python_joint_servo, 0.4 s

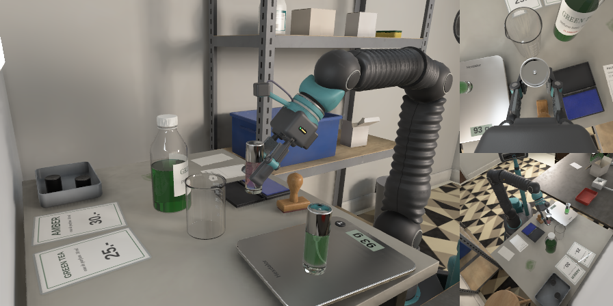R joints -53 -8 98 -18 53 -152, 409 369 92, 55 33 -76, 52 -86 0, 30. Torso joints 104. Camera 310 950 317, 23 -92 -30, -97 -25 1
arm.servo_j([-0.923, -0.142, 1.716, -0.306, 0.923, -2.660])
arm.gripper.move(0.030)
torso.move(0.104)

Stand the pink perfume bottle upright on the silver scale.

arm.servo_j([-1.153, -0.134, 1.692, -0.326, 0.951, -2.614])
arm.gripper.move(0.001)
